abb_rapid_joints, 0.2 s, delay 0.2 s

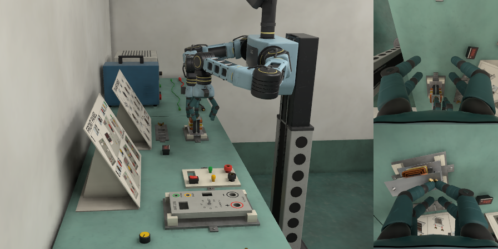R joints 81 11 -88 99 81 -92 8, 382 47 113, 0 0 -100, 17 99 0, 0, tips 18 -8 129, 19 6 129, -19 12 130, -19 -11 131. L joints 76 70 -72 132 -91 96 60, 363 236 161, 0 0 -100, 100 -1 0, 55, tips 19 36 131, 19 -35 131, -19 -35 131, -19 36 131. Torso joints 731. Base. Camera 582 1778 635, -9 -95 -31, -100 10 1
T_ROB_R: MoveAbsJ [81.1,10.5,-87.8,98.9,81.3,-91.6,7.9], vmax, fine, tool0;
T_ROB_R: g_MoveTo 0.0;
T_ROB_R: Set_thumb [18.1,-7.7,129.0];
T_ROB_R: Set_index [18.6,6.1,129.0];
T_ROB_R: Set_middle [-18.6,12.2,130.3];
T_ROB_R: Set_ring [-18.6,-10.8,130.6];
T_ROB_L: MoveAbsJ [75.8,70.0,-72.2,131.6,-91.0,96.4,60.4], vmax, fine, tool0;
T_ROB_L: g_MoveTo 55.3;
T_ROB_L: Set_thumb [18.6,36.0,130.5];
T_ROB_L: Set_index [18.6,-35.4,130.9];
T_ROB_L: Set_middle [-18.6,-35.3,130.7];
T_ROB_L: Set_ring [-18.6,35.8,131.0];
Set_torso [731.0];
Set_base [0.0,0.0,0.0];

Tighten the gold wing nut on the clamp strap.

T_ROB_R: MoveAbsJ [79.9,11.7,-86.9,99.9,80.4,-92.3,23.8], vmax, fine, tool0;
T_ROB_R: g_MoveTo 7.5;
T_ROB_R: Set_thumb [18.3,-12.7,130.6];
T_ROB_R: Set_index [18.6,11.1,131.0];
T_ROB_R: Set_middle [-18.6,13.2,130.3];
T_ROB_R: Set_ring [-18.6,-11.8,130.6];
T_ROB_L: MoveAbsJ [75.9,69.9,-72.2,131.5,-91.0,96.5,60.4], vmax, fine, tool0;
T_ROB_L: g_MoveTo 56.0;
T_ROB_L: Set_thumb [18.6,36.2,130.5];
T_ROB_L: Set_index [18.6,-35.8,131.0];
T_ROB_L: Set_middle [-18.6,-35.6,130.7];
T_ROB_L: Set_ring [-18.6,36.4,131.0];
Set_base [0.0,-0.2,0.0];
